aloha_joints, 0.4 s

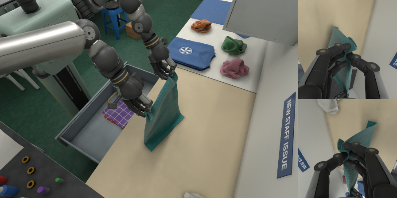R joints 124 25 -110 99 -70 -1 -15, 652 -100 1093, 54 2 -84, -84 2 -54, 1, tips 0 -8 142, 23 1 143, 0 11 146, -23 0 143. L joints 124 25 -109 99 -71 -1 -15, 650 103 1091, 52 -1 -85, 85 2 52, 1, tips 0 6 142, 23 -1 143, 0 -13 147, -23 0 143. Torso joints 692. Base. Camera 832 -357 1592, -32 49 -81, 87 49 -4
[2.161, 0.432, -1.910, 1.730, -1.235, -0.013, -0.265, 0.00, 0.000, 0.006, 0.142, 0.023, -0.001, 0.143, 0.000, -0.013, 0.147, -0.023, 0.000, 0.143, 2.167, 0.433, -1.915, 1.735, -1.218, -0.025, -0.261, 0.01, 0.000, -0.008, 0.142, 0.023, 0.001, 0.143, 0.000, 0.011, 0.146, -0.023, 0.000, 0.143, 0.692, 0.000, 0.000, 0.000]

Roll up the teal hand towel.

[2.188, 0.423, -1.903, 1.677, -1.222, -0.050, -0.309, 0.00, 0.000, -0.010, 0.133, 0.023, 0.001, 0.142, 0.000, 0.003, 0.141, -0.023, 0.003, 0.141, 2.192, 0.419, -1.909, 1.673, -1.209, -0.054, -0.302, 0.00, 0.000, 0.009, 0.133, 0.023, -0.001, 0.141, 0.000, -0.002, 0.141, -0.023, -0.002, 0.141, 0.692, 0.000, 0.000, 0.000]
